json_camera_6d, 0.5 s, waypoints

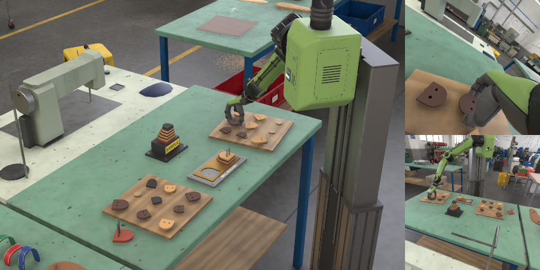R 142 -64 2645, 0 86 50, -68 -37 63, 44, tips 15 16 124, 24 75 125, 6 75 125, -10 40 66. Base. Camera 1283, -1 -87 -49
{"arm": {"position": [0.142, -0.064, 2.645], "rotation": [-0.730, 0.343, -0.591, -0.683, -0.369, 0.630], "gripper": 0.044, "thumb": [0.015, 0.016, 0.124], "index": [0.024, 0.075, 0.125], "middle": [0.006, 0.075, 0.125], "ring": [-0.010, 0.040, 0.066]}, "base": [0.000, 0.000, 0.000]}

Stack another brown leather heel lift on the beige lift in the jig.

{"arm": {"position": [0.142, -0.085, 2.635], "rotation": [-0.733, 0.350, -0.583, -0.680, -0.346, 0.647], "gripper": 0.027, "thumb": [0.018, 0.049, 0.115], "index": [0.022, 0.058, 0.121], "middle": [0.006, 0.058, 0.120], "ring": [-0.010, 0.040, 0.060]}, "base": [0.000, 0.000, 0.000]}
